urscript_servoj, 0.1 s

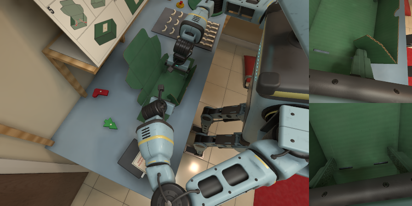R joints 105 28 -102 109 -104 78 -5, 419 -86 15, 0 0 -100, 100 -1 0, 108. L joints 96 52 -97 112 -72 45 -47, 396 105 36, -16 -66 -73, -99 7 14, 0. Torso joints 422. Base. Camera 369 444 726, 12 -40 -91, -93 -38 5
servoj([1.8249, 0.4852, -1.7715, 1.9103, -1.8215, 1.3573, -0.0947]) # right
rq_move(4) # right
servoj([1.6841, 0.8998, -1.6971, 1.9585, -1.2591, 0.7924, -0.8145]) # left
rq_move(255) # left
set_torso([0.422])
set_base([0.000, 0.000, 0.0000])

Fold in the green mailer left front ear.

servoj([1.8024, 0.4817, -1.7918, 1.8975, -1.8597, 1.3335, -0.0914]) # right
servoj([1.6780, 0.8581, -1.7189, 1.9849, -1.3286, 0.7483, -0.7289]) # left
set_torso([0.421])
set_base([0.000, 0.000, 0.0001])
